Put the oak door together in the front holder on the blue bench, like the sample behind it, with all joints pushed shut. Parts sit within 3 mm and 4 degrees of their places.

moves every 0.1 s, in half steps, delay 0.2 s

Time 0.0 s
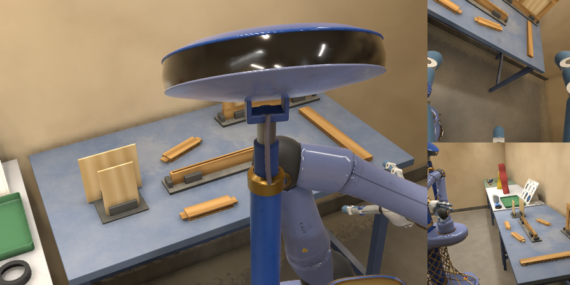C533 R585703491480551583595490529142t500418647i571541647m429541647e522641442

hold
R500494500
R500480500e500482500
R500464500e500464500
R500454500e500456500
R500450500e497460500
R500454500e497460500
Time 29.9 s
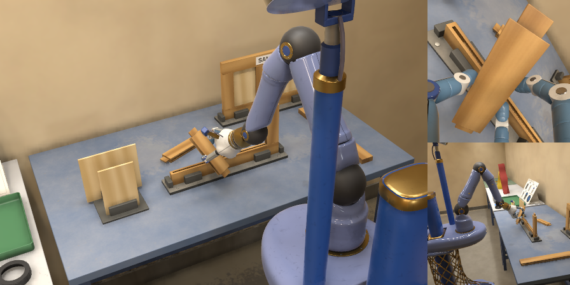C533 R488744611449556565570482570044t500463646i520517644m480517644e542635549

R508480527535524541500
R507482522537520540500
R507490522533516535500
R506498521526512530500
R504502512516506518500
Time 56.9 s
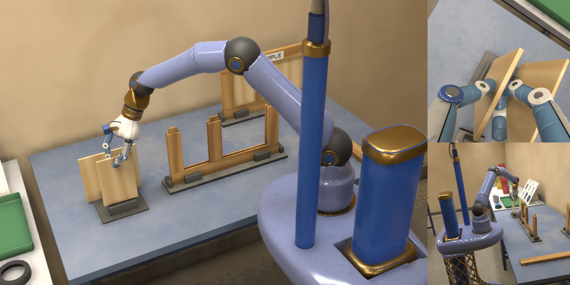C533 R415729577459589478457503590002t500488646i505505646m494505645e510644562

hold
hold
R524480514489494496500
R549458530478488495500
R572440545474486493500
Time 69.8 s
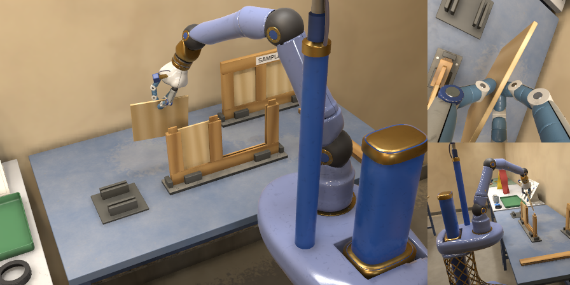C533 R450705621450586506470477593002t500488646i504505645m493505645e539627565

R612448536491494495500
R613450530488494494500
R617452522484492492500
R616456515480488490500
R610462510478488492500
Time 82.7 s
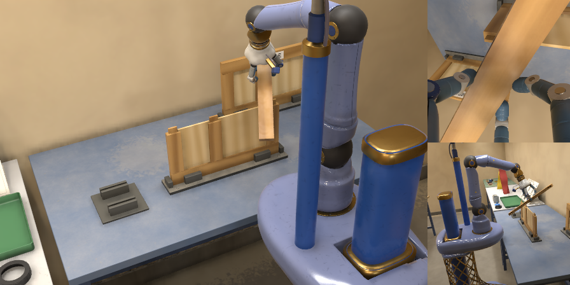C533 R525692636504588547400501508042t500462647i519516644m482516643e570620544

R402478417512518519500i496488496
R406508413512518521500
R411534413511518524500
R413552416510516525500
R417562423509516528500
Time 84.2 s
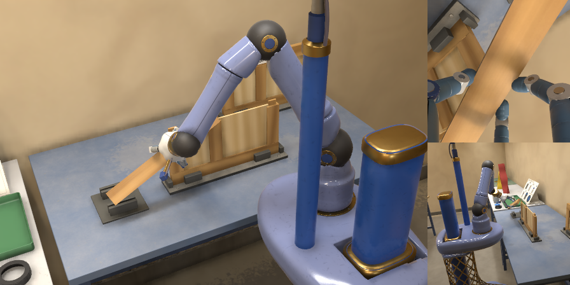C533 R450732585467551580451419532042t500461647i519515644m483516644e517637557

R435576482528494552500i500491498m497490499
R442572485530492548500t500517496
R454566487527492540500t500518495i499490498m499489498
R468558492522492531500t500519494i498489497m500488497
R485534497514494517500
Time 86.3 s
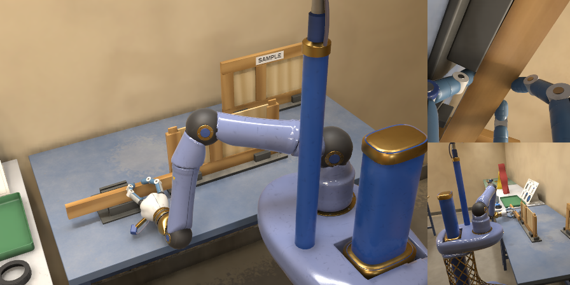C533 R430759580447497585503400498041t500461647i518515644m482515643e485684545

Rt500511498i498495499m502495499
Rt500499500i500499500m500499500
Ri501500500m499500500
Rt500498500i502500500m498500500
Rt500498500i503500500m497500500
Rt500497500i503500500m497500500
Rt500493500i515505502m485505502
Rt500496500i519506502m481506502
Ri517505502m481506502
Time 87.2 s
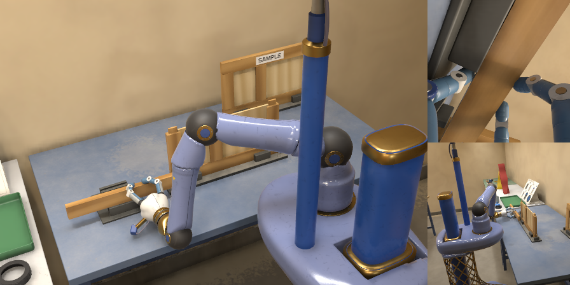C533 R430759580447498585502400499050t500456647i521518644m479518644e485684545

Ri507502501m492502501
Rt500499499i501500500m499500500
Ri499499500m502499500
hold
hold
R510494484493498495500
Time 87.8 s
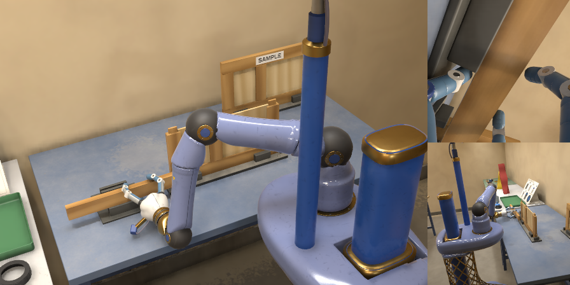C533 R430759580447498585502400499073t500455646i538522646m461522646e485684545

R520488474485496491500
R516484482472492484500t500500501
R508484497459488477500t500503500
R501484504453488473500t500503500
R499484506454490470500
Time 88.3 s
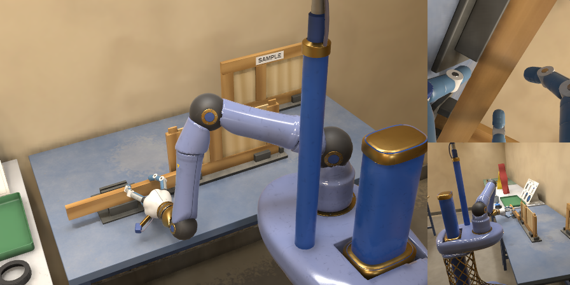C533 R433757577443521580490402518073t500454647i538522646m462522646e490669549

R499482506454490470500
R497480510454490470500t500502500i498499500m502499500
R497478512452492469500t500508500i493496500m507496500
R496476514452494469500t500506500i496498500m504498500
R494472518452496472500t500505499i494496499m506496499e556470555
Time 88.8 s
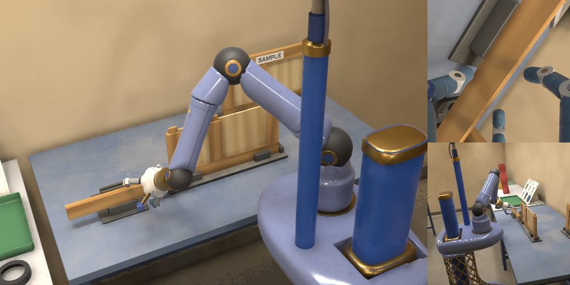C533 R433754578448562559464422551069t500457646i537521646m463522646e504650562

R492468519449498474500t500501500i499499500m501499500e551486572
R495464517445500482500t500504500i496498500m503498500e547500582
R499462511443502489500i497498501m503498501e549512591
R504464505443506496500t500504500i497498500e548522590
R504468499446510502500i497498500m503499500e545528587
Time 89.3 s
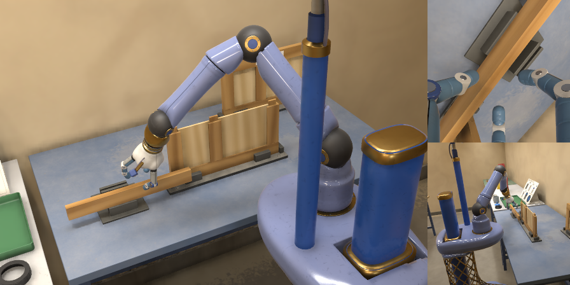C533 R432747580465591522450462577055t500465646i530518646m469518646e519643578

R500474500450512504500t500509498i489494497m511494497
R496482501457512503500t500501500i497499499m503498499
R496492501474508503500i502501501m499500501
hold
Rt500498501m497502501
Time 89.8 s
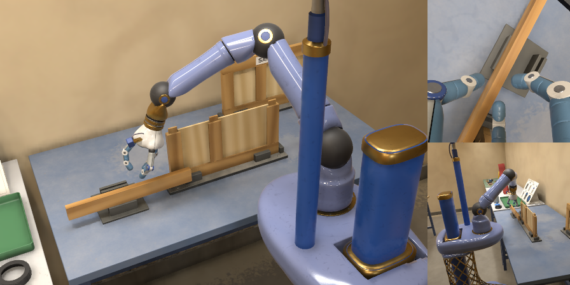C533 R432740579463592485458498591039t500471646i523514645m476514645e529650598

hold
hold
hold
R485514504
R471530508
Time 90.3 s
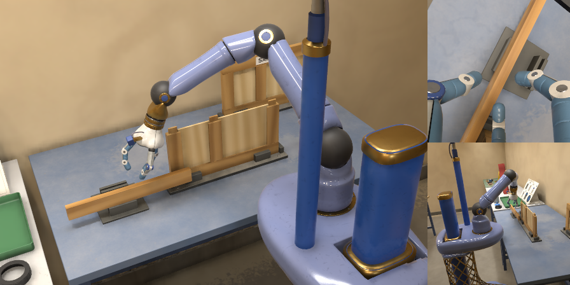C533 R432740579463591483458500591048t500468647i527516647m472516647e530651600

R467544506497500500500
R469548506
R477548506
R485544504501498502500
R492536503
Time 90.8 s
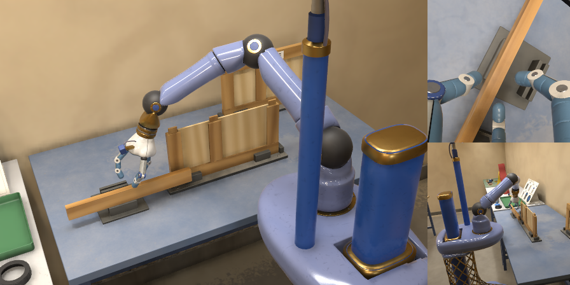C533 R424751580464591482458501591048t500468647i527516647m472516647e521660601

R497530500t500503500i498499500m503498500
R500524500t500504499i495497499m504497499
R500520500t500502500i498499500m502499500
R500510500
hold
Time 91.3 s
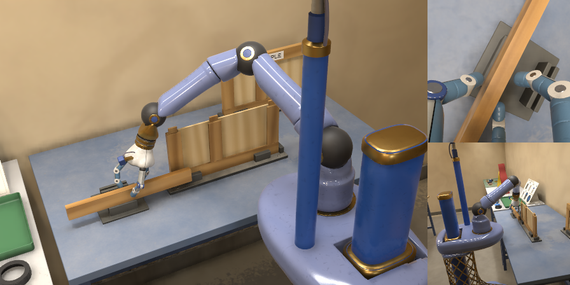C533 R423759581463591482457501590041t500471646i525514647m475514646e518664602

hold
Rt500506500i495497500m505497500
R500500500t500511500i491495500m510494500
Rt500503499i495497499m504497499
Rt500501500i498499500m501499500
Rt500499500i499500500m503498500
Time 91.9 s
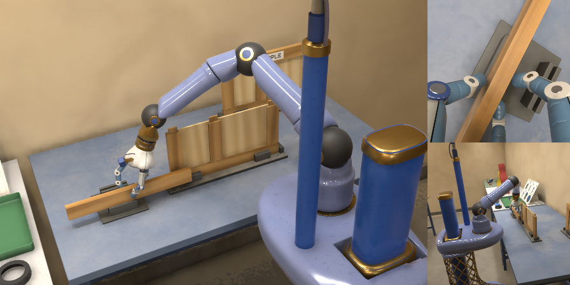C533 R423760581463591482457500590032t500476647i521512647m479512647e518664602

Rt500506499i494497498m506497498
Rt500510497i489493495m511494495
Rt500512495i486492493m513492493
R500498500t500511495i491493495m509492495
R500494500t500513495i495493497m505492497
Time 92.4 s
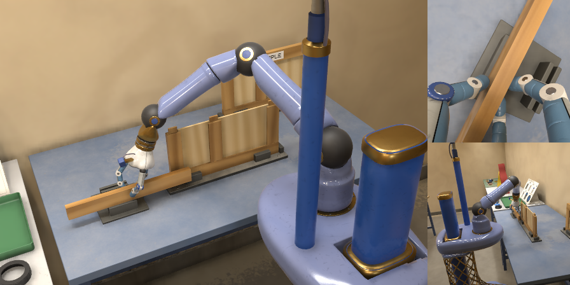C533 R423760581463591482457500590022t500479647i515510645m485510645e518664602

R500488500i498492498m502493498e507500505
R502480499i499492498m501492498
R503470500
R501462502
R500468500i500491498m501492498
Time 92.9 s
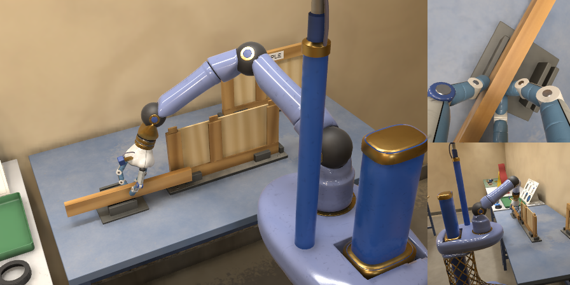C533 R423757580463591482457500590015t500479647i509509644m490509644e519664602

R500484500
R500494500
Rt500513494i501491499m499492499
hold
R506488501503502500500
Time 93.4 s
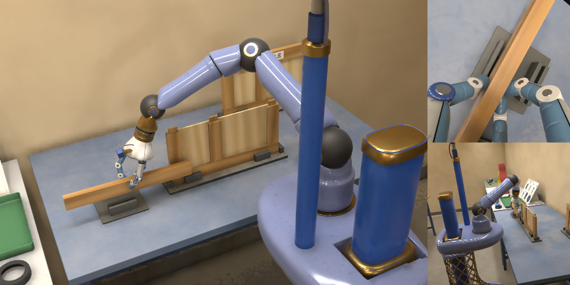C533 R423752581463591482457500590015t500478647i510508644m490508644e520661602

R514472504507504502500i503492499m498492499
R526452507514506504500t500513494m497493499
R537432512518508506500i503493499
R548416516521510507500
R557404524521510507500i502492499m498493499e573416445
